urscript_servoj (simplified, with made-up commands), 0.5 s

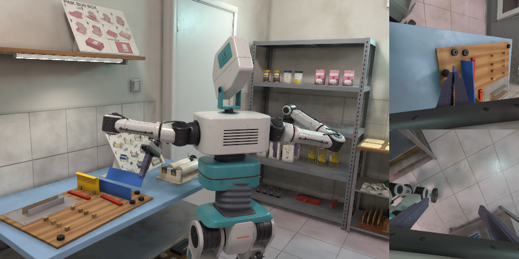R joints -58 68 84 135 99 -115 25, 219 -439 171, 0 0 -100, 0 -100 0, 128. L joints 105 68 -113 130 -83 112 105, 241 378 109, -39 41 -83, -56 60 56, 4. Torso joints 380. Base. Camera -1252 620 635, 93 -32 -19, -32 -95 3
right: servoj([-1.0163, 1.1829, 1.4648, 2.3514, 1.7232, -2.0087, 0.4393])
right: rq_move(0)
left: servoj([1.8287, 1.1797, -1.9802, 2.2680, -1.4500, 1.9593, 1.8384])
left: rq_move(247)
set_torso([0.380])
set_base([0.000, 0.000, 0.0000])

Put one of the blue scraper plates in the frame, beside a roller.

right: servoj([-1.0118, 1.1879, 1.4732, 2.3489, 1.7321, -2.0169, 0.4434])
left: servoj([2.0234, 0.9716, -1.9108, 2.1828, -1.2104, 1.8327, 1.8850])
left: rq_move(255)
set_torso([0.378])
set_base([0.000, 0.000, 0.0001])
